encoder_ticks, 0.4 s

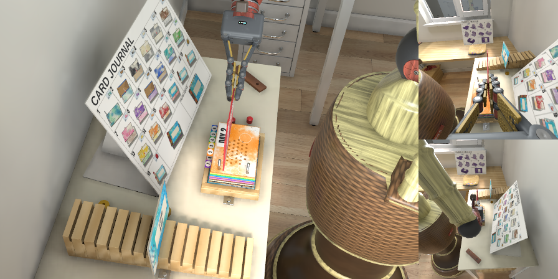R joints 14 7 42 106 50 75 24, 387 126 996, -27 82 -50, 96 29 -2, 2. Torso joints 220. Camera 99 953 1876, 24 -59 -77, -90 -43 5
2202,2125,2524,3249,2616,2904,2323,2,220

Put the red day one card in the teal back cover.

2266,2176,2543,3215,2568,2899,2264,0,220
